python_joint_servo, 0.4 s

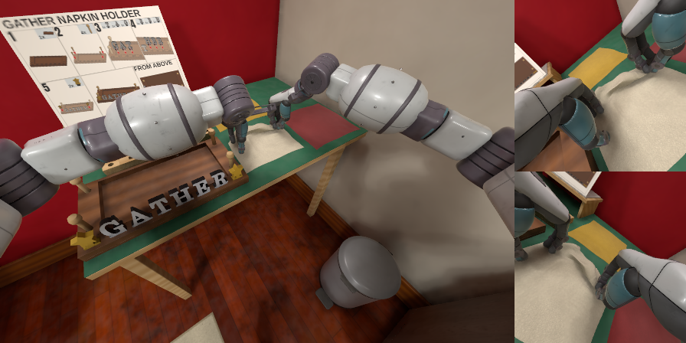R joints 100 52 -61 98 65 -64 17, 841 -243 34, 0 0 -100, 91 42 0, 0, tips 23 59 149, 29 72 153, 6 54 151. L joints 113 23 -83 101 43 -88 81, 787 -74 21, -2 -1 -100, -100 -7 2, 42, tips 22 -27 153, 30 -89 154, 6 -89 154. Torso joints 272. Base. Camera 256 -18 459, 65 -15 -75, -23 -97 0
right.servo_j([1.746, 0.913, -1.065, 1.716, 1.134, -1.115, 0.305])
right.gripper.move(0.000)
right.move_thumb(0.023, 0.059, 0.149)
right.move_index(0.029, 0.072, 0.153)
right.move_middle(0.006, 0.054, 0.151)
left.servo_j([1.972, 0.397, -1.441, 1.770, 0.747, -1.543, 1.413])
left.gripper.move(0.042)
left.move_thumb(0.022, -0.027, 0.153)
left.move_index(0.030, -0.089, 0.154)
left.move_middle(0.006, -0.089, 0.154)
torso.move(0.272)
base.move(0.000, 0.000, 0.000)

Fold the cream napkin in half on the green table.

right.servo_j([1.746, 0.912, -1.065, 1.714, 1.135, -1.115, 0.304])
right.move_thumb(0.025, 0.073, 0.142)
right.move_index(0.029, 0.059, 0.148)
right.move_middle(0.007, 0.051, 0.149)
left.servo_j([1.967, 0.399, -1.444, 1.772, 0.738, -1.538, 1.415])
left.gripper.move(0.049)
left.move_thumb(0.022, -0.025, 0.153)
left.move_index(0.030, -0.094, 0.154)
left.move_middle(0.006, -0.094, 0.155)
